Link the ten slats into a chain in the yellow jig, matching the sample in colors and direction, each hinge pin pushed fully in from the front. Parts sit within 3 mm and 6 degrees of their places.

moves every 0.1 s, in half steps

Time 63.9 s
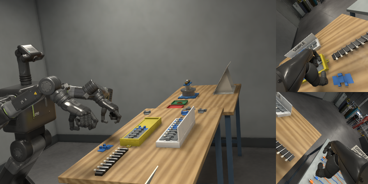C511 R436590540500600500598500482022t517522606i517573607m506544574r490540566l478539560e341572554 L451615644498600499405499530022t516479607i517427608m506457574r490460566l478461559e435590728

L470522501502424499500e498460445
L470524503502414499500e496440436
L471524505502410499500e491436431
L472524507502410499500e485426427
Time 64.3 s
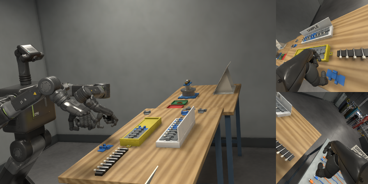C511 R436590539500600500598500482022t517522606i517573607m506544574r490540566l478539560e341572554 L444621644499600499406499467022t516479607i517427608m506457574r490460566l478461559e434581716

L470528508502408499500e479426428
L472540507502410499500e474452432
L473558504502420499500e473488435
L481564502501446502500e482518458
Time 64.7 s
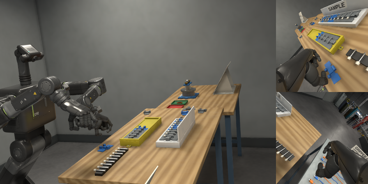C511 R436590539500600500598500482022t517522606i517573607m506544574r490540566l478539560e341572554 L439631645501600500440501420022t516479607i517427608m506457574r490460566l478461559e429571703

L490560503500472500500e491540476
L497540504500490500500e497536493
L497520504
L499502503
